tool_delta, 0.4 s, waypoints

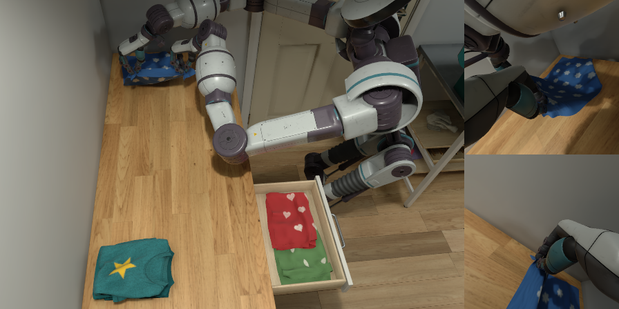R -356 1029 1227, -8 100 -1, -98 -8 -17, 0, tips 20 46 153, 30 62 154, 8 63 155. L -149 1027 1251, -8 100 2, 96 8 -28, 0, tips 20 -47 154, 29 -64 155, 4 -59 153. Base. Camera 2019, 4 79 61, 100 -5 0

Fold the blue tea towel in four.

R512501447497500501500t505536484i498479489m499487493 L487507447504500500500t506463483i500526488m503509495 B500500500
